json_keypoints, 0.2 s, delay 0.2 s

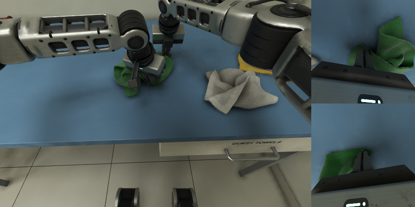R 654 -42 819, 31 1 -95, 4 -100 0, 4. L 485 17 819, 31 -15 -94, 43 90 0, 4. Base. Head 0 52. Camera 115 0 1156, 62 0 -79, 0 -100 0
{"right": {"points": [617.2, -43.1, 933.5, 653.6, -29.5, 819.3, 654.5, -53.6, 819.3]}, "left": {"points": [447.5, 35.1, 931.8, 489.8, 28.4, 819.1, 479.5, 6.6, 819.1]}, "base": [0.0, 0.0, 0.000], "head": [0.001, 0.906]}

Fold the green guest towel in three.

{"right": {"points": [617.5, -43.8, 954.7, 653.9, -32.3, 840.5, 654.7, -52.3, 840.5]}, "left": {"points": [448.2, 35.2, 953.1, 489.6, 26.6, 840.4, 481.0, 8.5, 840.4]}}
